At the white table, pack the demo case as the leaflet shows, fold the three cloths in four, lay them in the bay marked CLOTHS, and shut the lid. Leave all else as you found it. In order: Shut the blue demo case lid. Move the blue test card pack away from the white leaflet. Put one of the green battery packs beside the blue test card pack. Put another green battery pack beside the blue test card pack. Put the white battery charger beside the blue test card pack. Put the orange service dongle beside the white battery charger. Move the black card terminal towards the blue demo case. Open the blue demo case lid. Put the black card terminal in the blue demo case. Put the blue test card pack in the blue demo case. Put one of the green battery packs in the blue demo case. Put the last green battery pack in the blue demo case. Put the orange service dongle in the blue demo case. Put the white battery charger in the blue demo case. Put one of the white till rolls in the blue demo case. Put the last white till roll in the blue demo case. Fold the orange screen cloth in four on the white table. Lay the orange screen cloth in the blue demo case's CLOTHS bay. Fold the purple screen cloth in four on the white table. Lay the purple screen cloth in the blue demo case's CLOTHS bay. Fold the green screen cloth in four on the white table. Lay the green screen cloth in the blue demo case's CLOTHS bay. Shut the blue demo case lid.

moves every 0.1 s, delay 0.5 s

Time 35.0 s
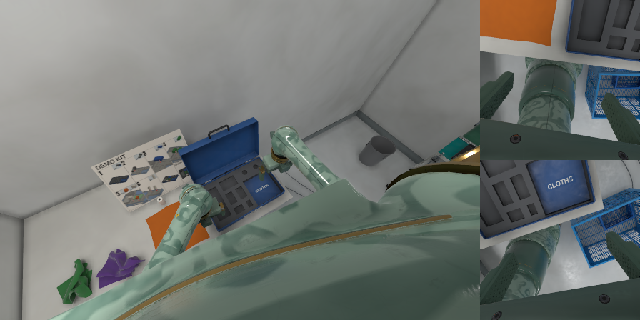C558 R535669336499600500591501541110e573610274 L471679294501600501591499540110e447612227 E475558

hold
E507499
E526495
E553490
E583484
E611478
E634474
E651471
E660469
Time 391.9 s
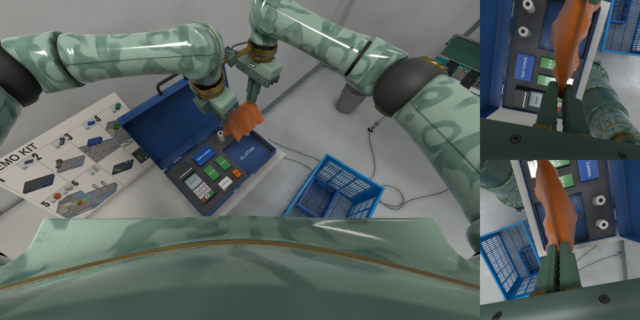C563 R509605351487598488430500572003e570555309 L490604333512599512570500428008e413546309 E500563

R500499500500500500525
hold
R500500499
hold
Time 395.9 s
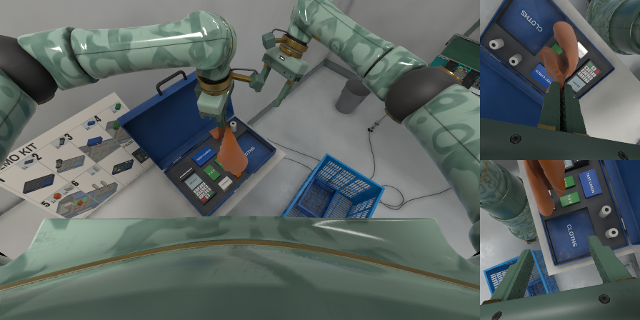C563 R521606354462587469436500577068e576558307 L490602327501600500469500405003e418547310 E500563

R501504497497501503500 L500500497502517501500
R501504497498501504500 L500499498502517502500
R500504496498502504500 L500499499502517502500
R501504496497502503503 L500500498502517502500
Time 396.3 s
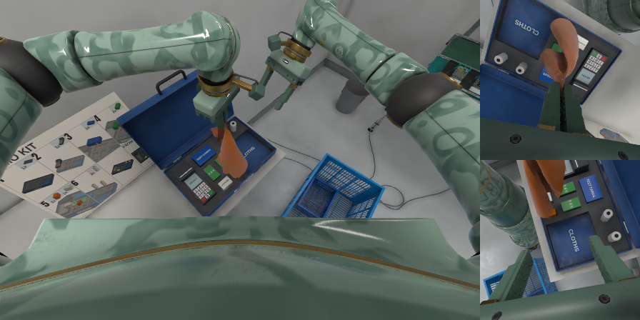C563 R522607353457584467438499579071e578560306 L490601326498600503445501417003e419548310 E500563

R501504496497501503500 L500500497502517502500
R501504496497501504500 L500500498502518502500
R501504496498501504500 L500500498502518501500
R501504497498502503500 L500499498502517501500
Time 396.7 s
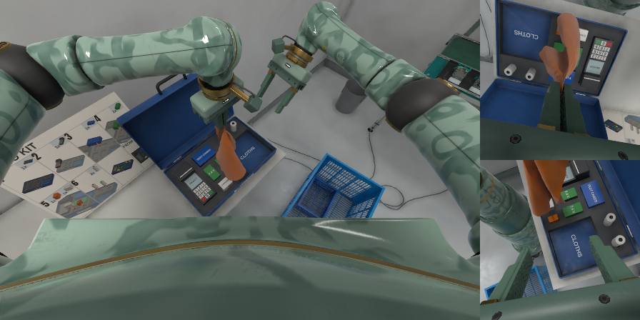C563 R522609351452580464440499580071e579562305 L489602326497600506425502434003e419550310 E500563

R501503497497502503500 L500499498502517502500e498509497
R501504496497501504500 L500500498502517501500
R500504495497501504500 L500500498503517500500
R500504495498501504503 L500500499504517500500
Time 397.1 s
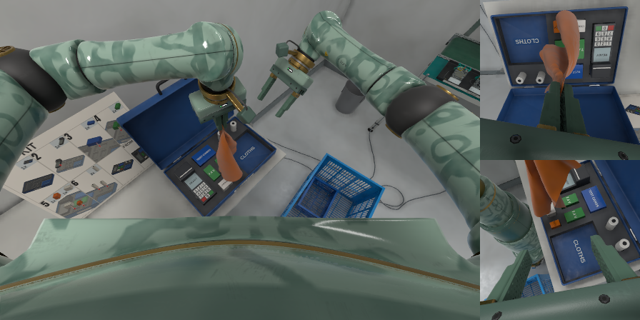C563 R523611350447576462442500581074e580565303 L489602325497599510410501457003e419551310 E500563

R499504495498501504500 L500500499505517500500
R499504495497501504500 L500500499505516499500
R499504495497501504500 L500500499504517499500
R499504496497501504500 L501500498504517499500
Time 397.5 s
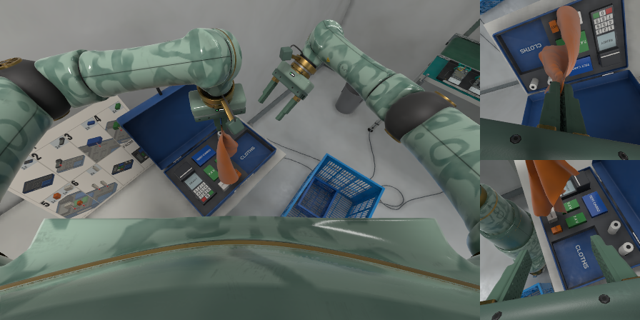C563 R523613348441571461444500583074e580567302 L490602324499599514401501483003e418555308 E500563

R499504495497501504500 L501499498505517499500
R499504495498501504500 L500500498505517499500
R499504495498501504503 L501499498505516499500
R499504495497501504500 L501500498504516499500e494513491
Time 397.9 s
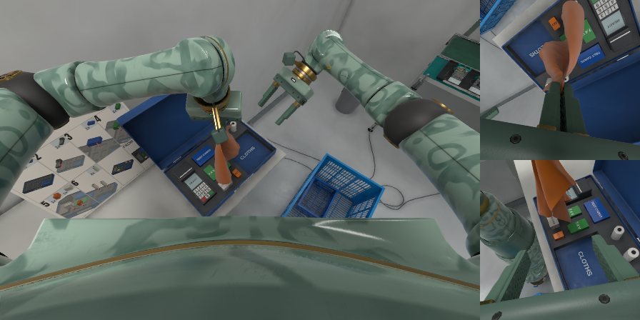C563 R523615347437566459445499584077e581569301 L490602324503598520400502506003e416559306 E500563

R499504495497502504500 L500500498504517499500
R499503496498502504500 L500500499505517499500
R499502496498501504500 L501500499505517498500
R498502496498501503500 L501500499504517497500
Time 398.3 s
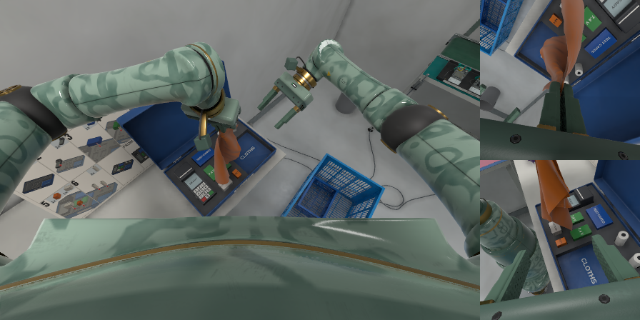C563 R522617345432560457447499585077e581572299 L490602324512596525406502535003e412563303 E500563

R498502497498501502500 L500501499503517496500
R498502497498501503500 L500501499503517496500
R498502496498501503500 L500500499504516496500
R498502497499501502500 L501500499503515496500
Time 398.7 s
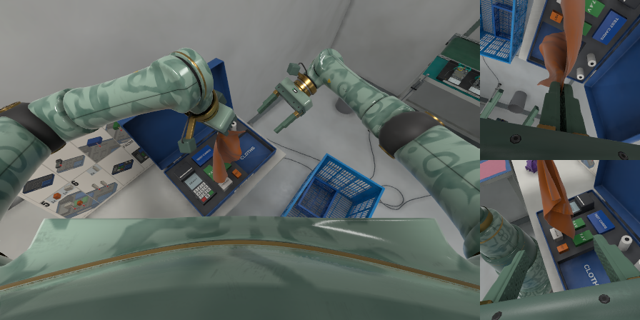C563 R522619343427554457449499586080e581574298 L490602323520594528419500558003e409568299 E500563

R499501498499501502500 L501500499502511497500
L500500499502507498500
R500500499
hold
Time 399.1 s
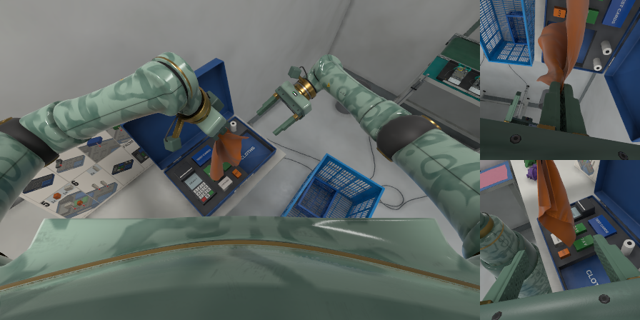C563 R521620342425550457450500587080e580576297 L490602323531591526434501575003e404572294 E500563

hold
hold
hold
hold
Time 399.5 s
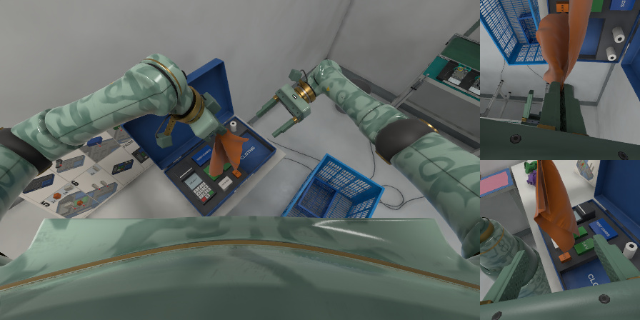C563 R520621341422546457451500587080e580577296 L491602323541588523451500587003e401574291 E500563

hold
hold
hold
hold
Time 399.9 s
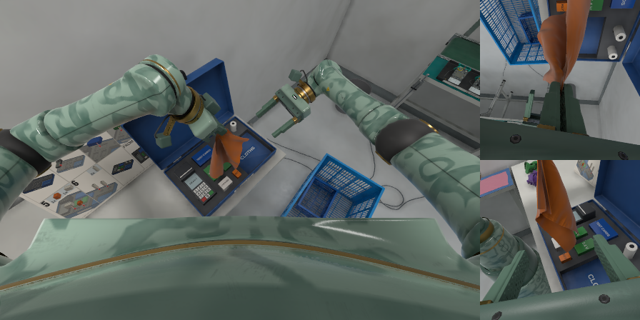C563 R520621340422546457451500587080e580577296 L491602323542588523451500587003e401574291 E500563

hold
hold
hold
hold
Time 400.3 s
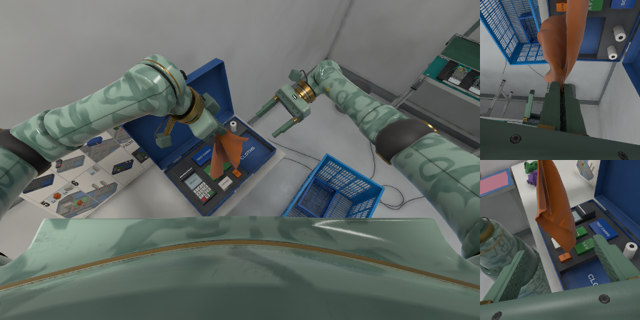C563 R520621340422546457451500587080e580577296 L491602323541588523451500587003e401574291 E500563

hold
hold
hold
hold
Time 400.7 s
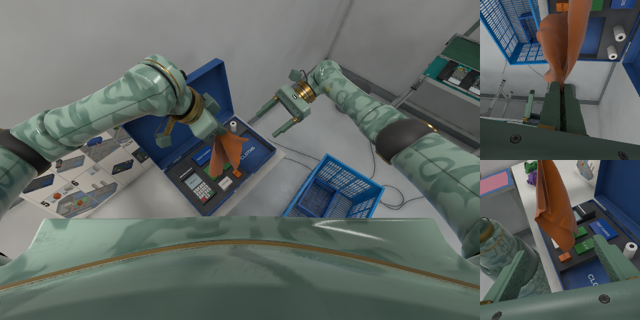C563 R520621340422546457451500587080e580577296 L491602323541588523451500587003e401574291 E500563

hold
hold
hold
hold
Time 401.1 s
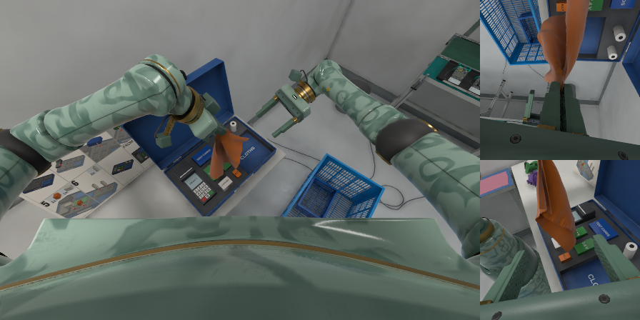C563 R520621340422546457451500587080e580577296 L491602323541588523451500587003e401574291 E500563

hold
hold
hold
hold
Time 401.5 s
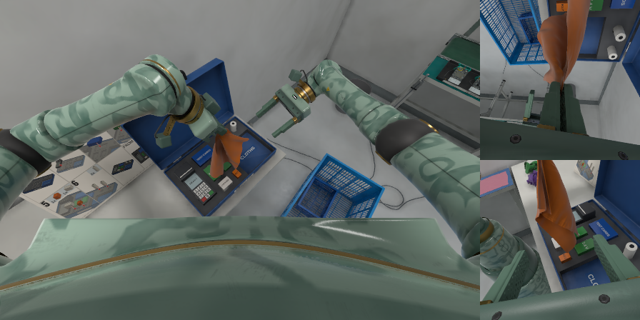C563 R520621340422546457451500587080e580577296 L491602323541588523451500587003e401574291 E500563

hold
hold
hold
hold
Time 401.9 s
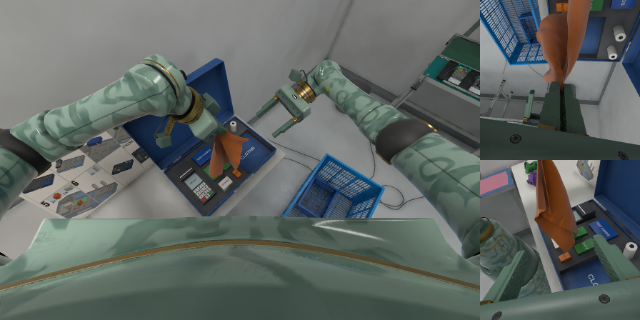C563 R520621340422546457451500587080e580577296 L491602323541588523451500587003e401574291 E500563

hold
L500500499499500502500
L500499499498500504500e507497507
L501499499496500507500
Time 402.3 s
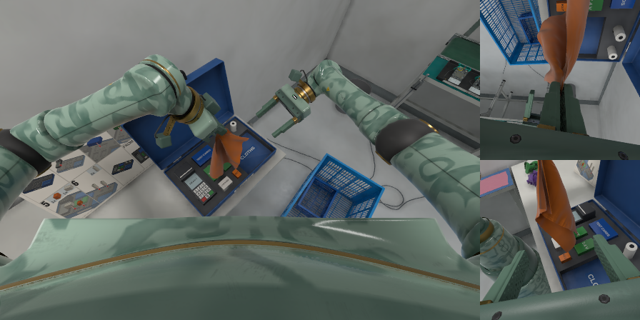C563 R520621340422546457451500587080e580577296 L491602323541588523451500587003e401574291 E500563

L501499499494500510500
L500499499493500512500
L500499498492500513500
L500498497492500513500
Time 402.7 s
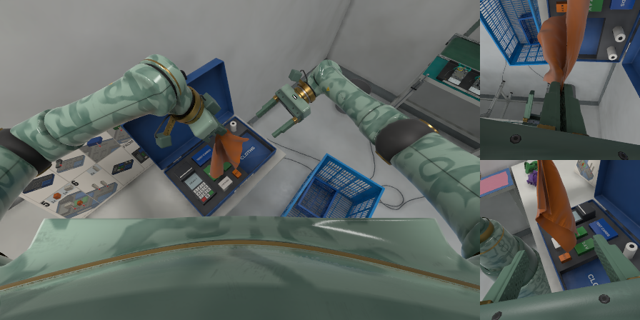C563 R520621340422546457451500587080e580577296 L490603323540589523451500587003e401574292 E500563

L500498498492500513500
L500498498492500513500
L501498498493500513500
L500497498493500512500
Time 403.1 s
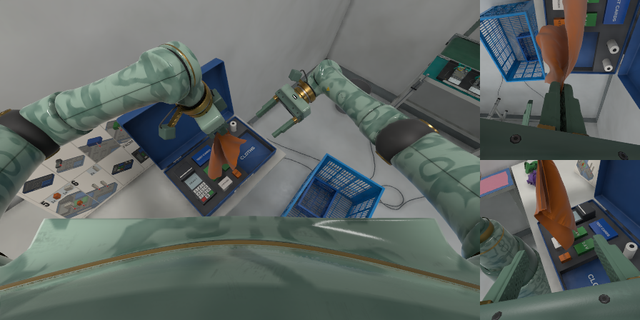C563 R520621340422546457451500587080e580577296 L491602322527595515451500587003e407568298 E500563

L500497498493500511500
L500498498495500508500
L500498499497500505500
hold
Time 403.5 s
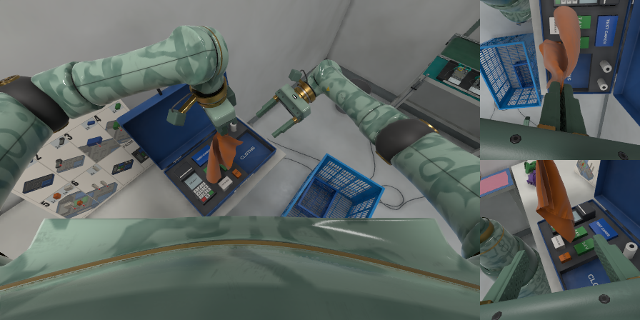C563 R520621340422546457451500587080e580577296 L491602322509599505451500587003e416558307 E500563

L500499499500500501500
L500500499
hold
hold
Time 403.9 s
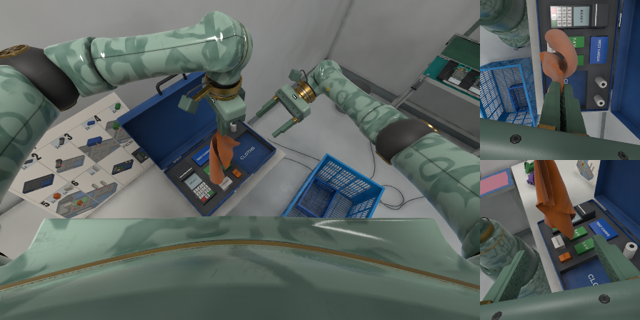C563 R520621340422546457451500587080e580577296 L490601321490599494451500587003e424551311 E500563

hold
hold
hold
hold
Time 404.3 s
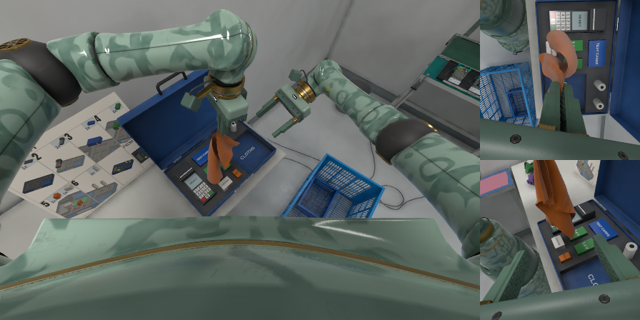C563 R520621340422546457451500587080e580577296 L490601321488599493451500587003e426549311 E500563

hold
hold
hold
hold
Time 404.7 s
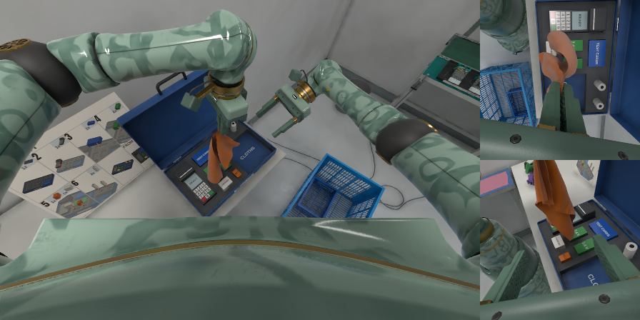C563 R520621340422546457451500587080e580577296 L490601321488599493451500587003e426549311 E500563

hold
hold
hold
hold
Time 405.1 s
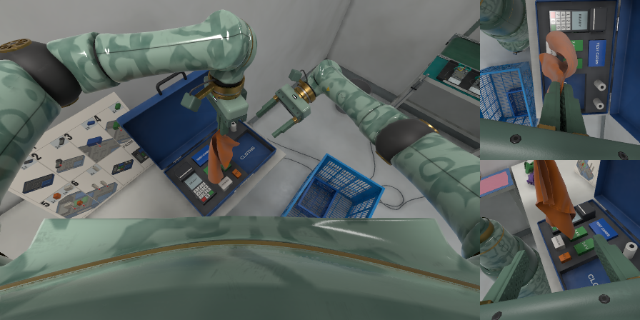C563 R520621340422546457451500587080e580577296 L490601321488599493451500587003e426549311 E500563

hold
hold
hold
hold
hold
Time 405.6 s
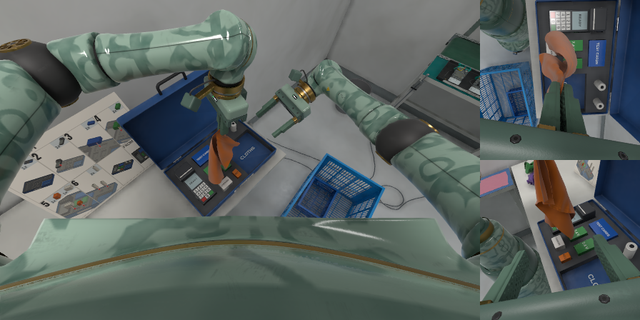C563 R520621340422546457451500587080e580577296 L490601321488599493451500587003e426549311 E500563

hold
hold
hold
hold
R497497496500501500495
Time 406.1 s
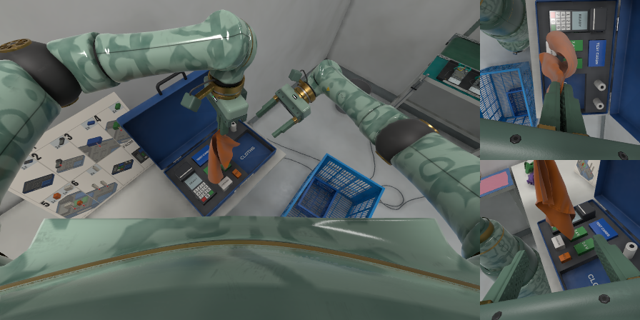C563 R520621340422546457451500587080e580577296 L490601321488599493451500587003e426549311 E500563

R493494492500501500482
R488489485501501499500
R483485479501502498488
R481486477501502499500
R481490478501501499492
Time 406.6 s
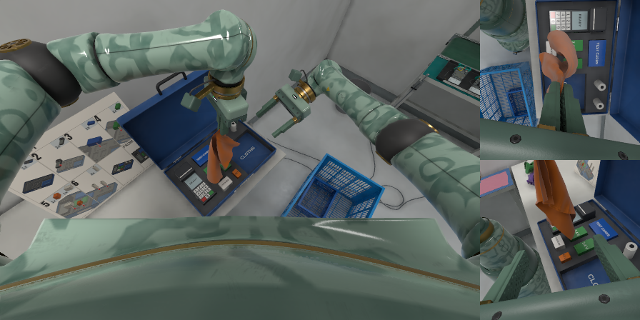C563 R520621340422546457451500587080e580577296 L490601321488599493451500587003e426549311 E500563

R482497483
R483503488500500500495
R485506492
R487507493
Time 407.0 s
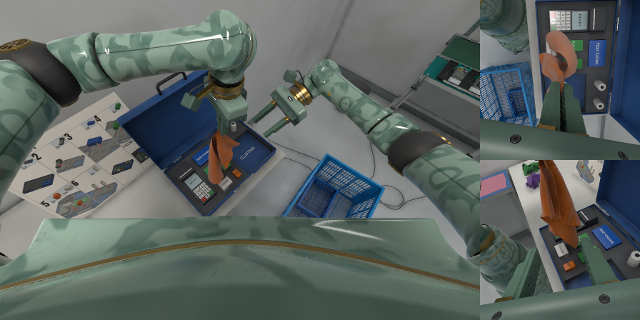C563 R514616333422548459454500589050e587580291 L490601321488599493451500587003e426550311 E500563

R491506494
R495503496
R498501498
hold
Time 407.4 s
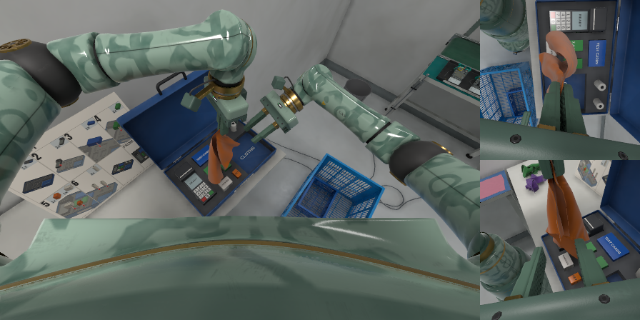C563 R506615327422549460454499589037e589583288 L490601321488599493451500587003e426550311 E500563

hold
R494504497500500500495
R489507494500500500489
R488508493
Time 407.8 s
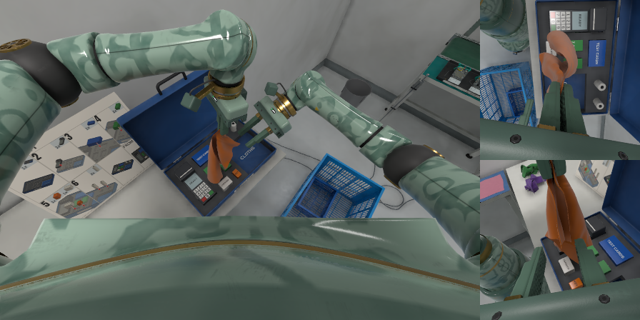C563 R503617325422549460454499589037e586585287 L490601321488599493451500587003e426549311 E500563

R489507493
R494504496
R498501498
hold
R500500499500501500486
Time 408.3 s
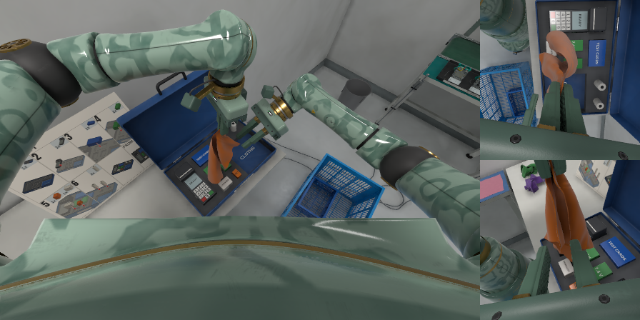C563 R500619324422549460454499589026e585587286 L490601321488599493451500587003e426549311 E500563

hold
hold
hold
R500500500500500500488
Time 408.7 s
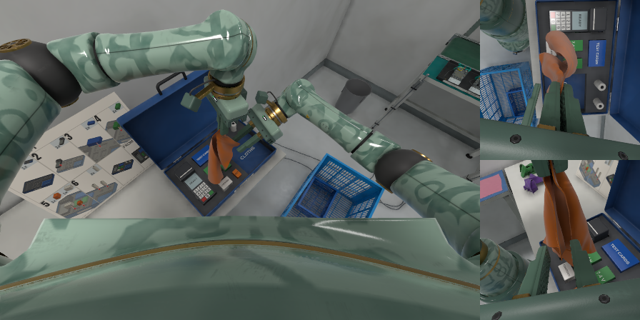C563 R497621322422549460454499589026e583588286 L490601321488599493451500587003e426549311 E500563

hold
hold
hold
hold
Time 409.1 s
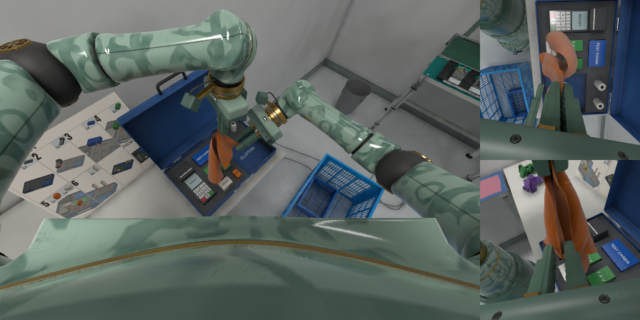C563 R497621322422549461455499589012e583588285 L490601321488599493451500587003e426549311 E500563

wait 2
R503496501501500498500 L500499499501500498500
R506492502502500496500 L500498499502500496500
R509487504503500494500 L500496499504500493500
R512482507505500491500 L500494499506500491500
R514478508506500489500 L500494499507500490500
R514477508506500488500 L500494499507500489500
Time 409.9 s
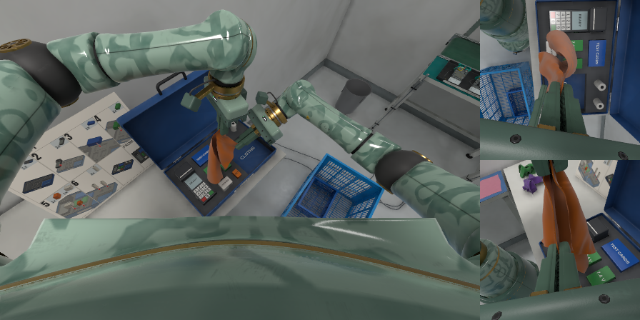C563 R497621322422549461455500589002e583588285 L490601321488599493451500587003e426549311 E500563

R513476507506499488500 L501494499506501488500e482518488
R512476507507499487500 L501494499506501488500e483519487
R509477506507500486500 L500494499507500488500
R508478504507501486500 L500494499507500489500
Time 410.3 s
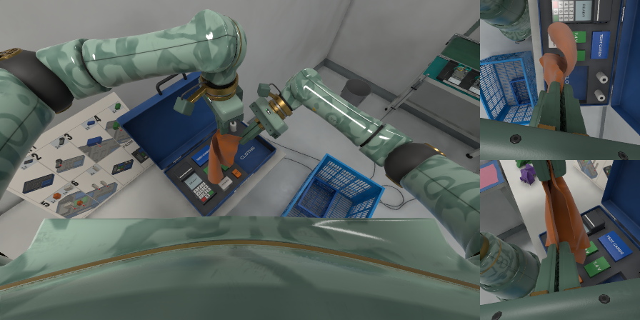C563 R501616324427558464455499589002e588584288 L491599321498600499451500587003e420552310 E500563

R507480503507500486500 L500494498507500490500
R506482503507500487500 L500495498506500490500
R504486502505500490500 L499496499504500492500
R503491501503500494500 L499498499502500495500
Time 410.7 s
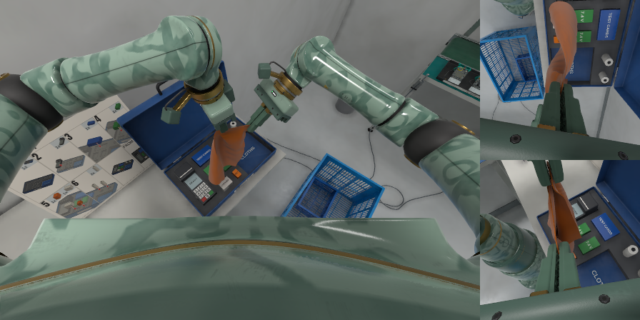C563 R507606327440574470454499589002e592573294 L491597320516598509452500588003e412559305 E500563

R502495501
R502498501500500499500 L500500499
L500500499500500501500
hold
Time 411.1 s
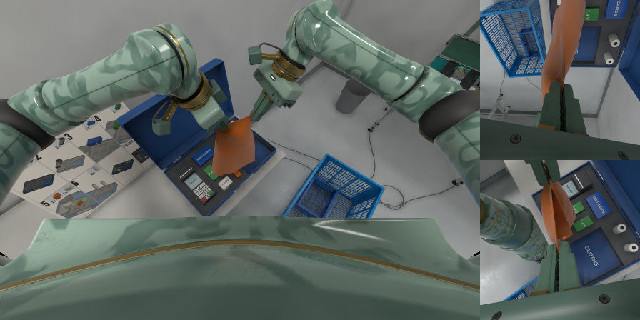C563 R510597329457588479455499589002e592562300 L491594320533592519451500587003e405566299 E500563

hold
hold
hold
hold
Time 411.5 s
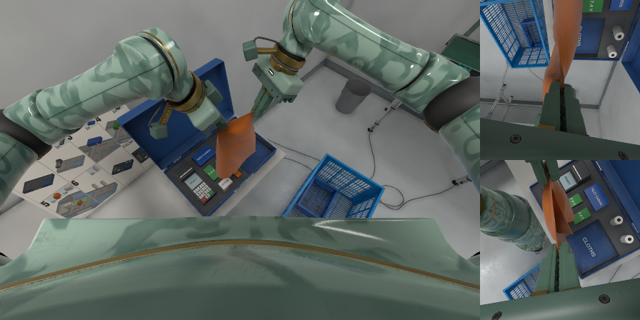C563 R510595329462591481455500589002e592558302 L492593320538590521451500587003e403568297 E500563

B500501505
B499504516
B498507528
B497510539
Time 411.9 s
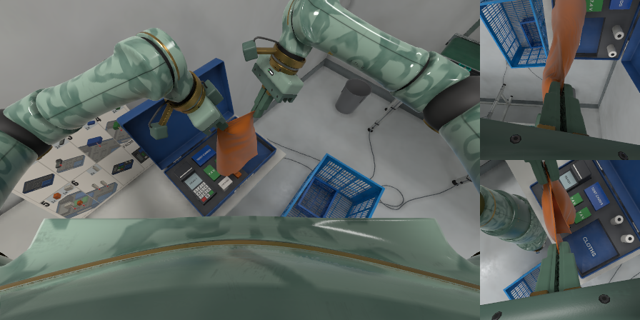C563 R510595329463591481455500589002e592558302 L492593320538590521451500587003e403568297 E500563

B497512548
B496514556
B495515564
B495516570
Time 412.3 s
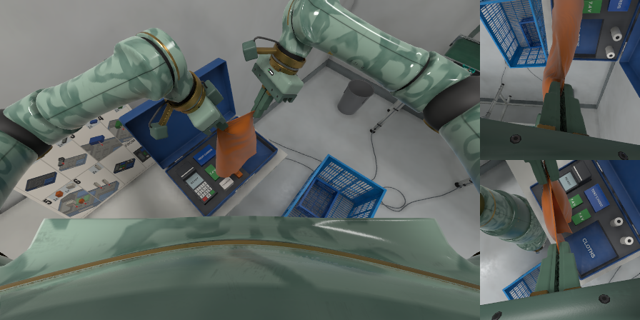C563 R510595329462591481455500589002e591558302 L491593320538590521451500587003e403568297 E500563

B495518573
B494519576
B494518575
B495518575
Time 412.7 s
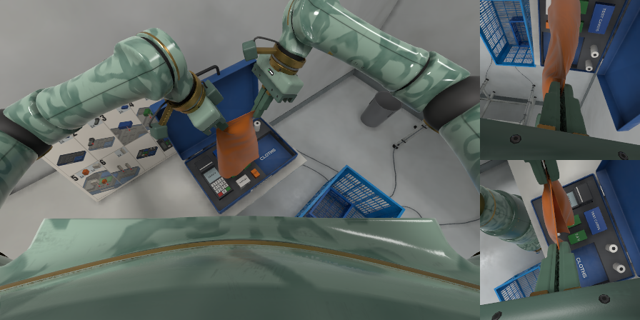C563 R510595329463591481455500589002e591558301 L492593320538590521451500587003e403568296 E500563

B495517571
B495516566
B495515561
B496513553
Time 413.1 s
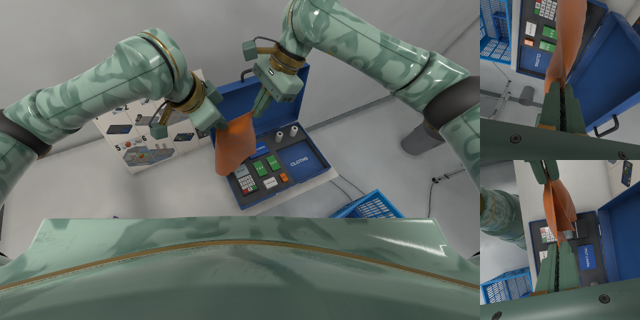C563 R510595329463591481455500589002e592558301 L492593320538590521451500587003e403568296 E500563

B497510542
R502500500 B498508533
B499505522
B500503511
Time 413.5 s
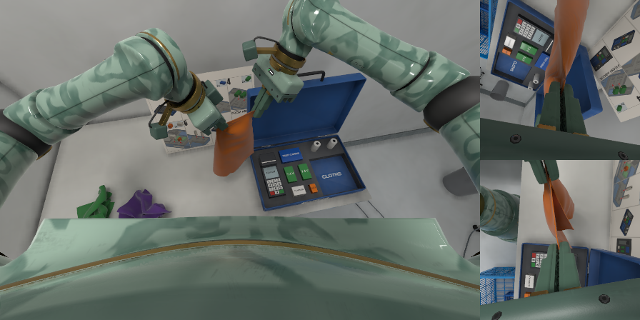C563 R510595329463591481455500589002e592558301 L492593320538590521451500587003e403568296 E500563

hold
hold
hold
hold
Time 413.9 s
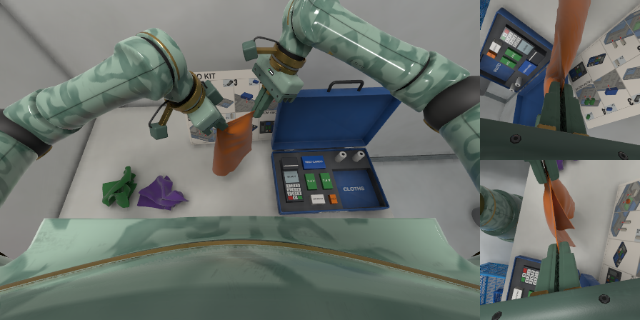C563 R510595329463591481455500589002e592558302 L492593320538590521451500587003e404568297 E500563

hold
R500500500500500500500 L500500500500500500500
hold
hold
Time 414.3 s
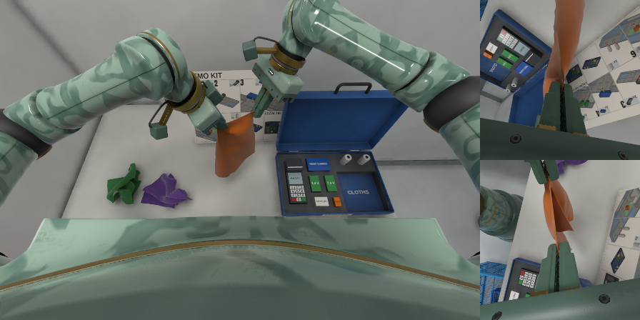C563 R510595329463591481455500589002e592558302 L492593320538590521451500587003e403568297 E500563

R500499499
hold
hold
hold
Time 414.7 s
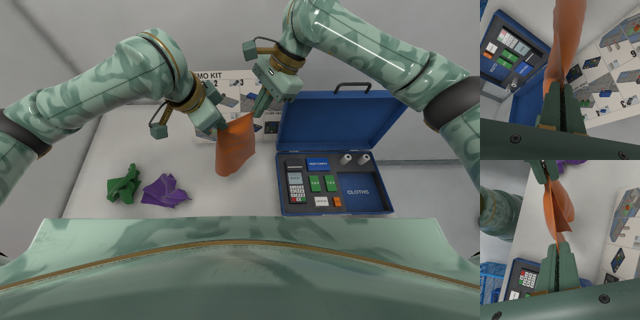C563 R510595329463591481455500589002e592558302 L492593320538590521451500587003e404568297 E500563

hold
hold
hold
hold
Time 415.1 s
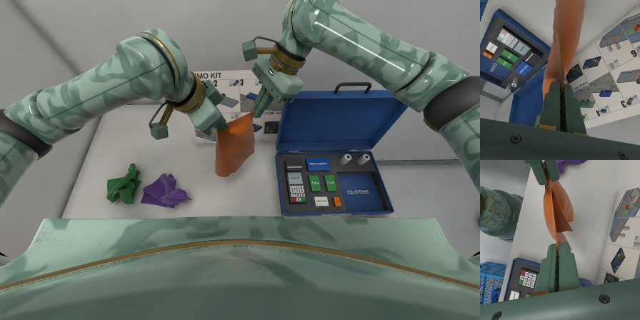C563 R510595329463591481455500589002e592558302 L492594320538590521451500587003e403568297 E500563

hold
hold
hold
hold
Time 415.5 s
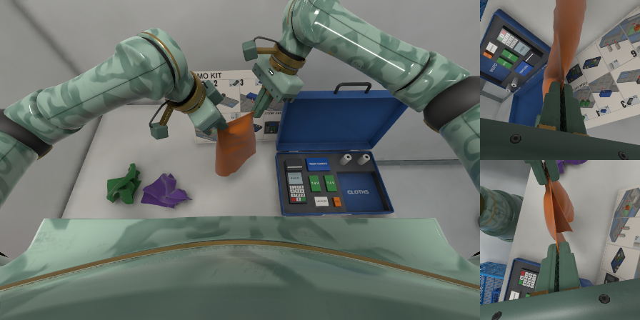C563 R510595329463591481455500589002e592558302 L492594320538590521451500587003e403568297 E500563

hold
hold
hold
hold
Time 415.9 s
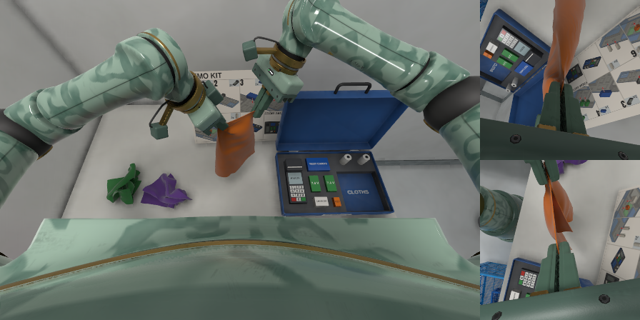C563 R510595329463591481455500589002e592558302 L492594320538590521451500587003e404568297 E500563

hold
hold
hold
hold
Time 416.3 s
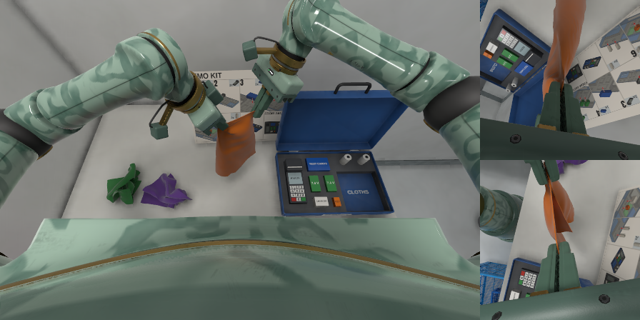C563 R510595329463591481455500589002e592558302 L492594320538590521451500587003e404568297 E500563

hold
hold
hold
hold
